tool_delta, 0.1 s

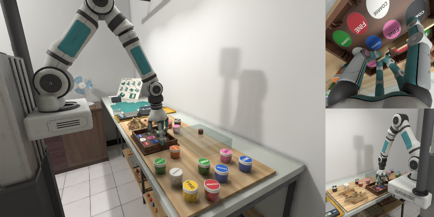R -31 347 778, 6 100 5, 90 -7 44, 5, tips 0 -9 146, 89 -29 145, 7 9 147, -7 9 147, -93 -30 143. Base. Camera 1264, -1 25 97, 100 4 0

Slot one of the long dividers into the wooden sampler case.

R500500499500500500508t500494500i505499498m503504499r497504500l497499498
